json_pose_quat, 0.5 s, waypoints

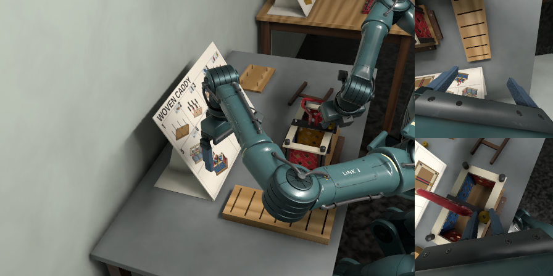R 343 41 126, 44 -28 -85, -54 -84 0, 25. L 418 399 214, 0 0 -100, 0 100 0, 110. Base. Camera -171 993 954, 57 -52 -63, -72 -69 -8
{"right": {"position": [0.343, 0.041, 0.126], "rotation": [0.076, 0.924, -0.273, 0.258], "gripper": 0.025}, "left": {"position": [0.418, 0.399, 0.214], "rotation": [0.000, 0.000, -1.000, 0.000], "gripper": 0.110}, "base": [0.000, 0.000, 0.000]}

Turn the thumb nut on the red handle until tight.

{"right": {"position": [0.343, 0.040, 0.125], "rotation": [0.078, 0.921, -0.281, 0.258], "gripper": 0.040}, "left": {"position": [0.418, 0.398, 0.214]}}
